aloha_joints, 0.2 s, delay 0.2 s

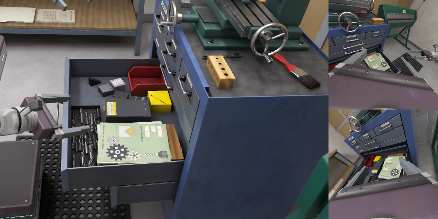R joints 59 30 122 75 72 47, 417 -321 388, 75 53 -38, 45 -84 -29, 110. L joints 11 -12 126 73 51 82, 431 60 564, 62 -64 -45, -71 -70 3, 110. Torso joints 479. Camera 444 -1098 1078, 23 73 -64, 97 -19 13
[0.191, -0.209, 2.192, 1.283, 0.896, 1.433, 1.00, 1.032, 0.523, 2.138, 1.315, 1.258, 0.825, 1.00, 0.479]

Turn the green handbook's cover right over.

[0.237, -0.209, 2.175, 1.261, 0.941, 1.439, 1.00, 0.861, 0.588, 2.345, 1.666, 1.097, 0.795, 1.00, 0.479]
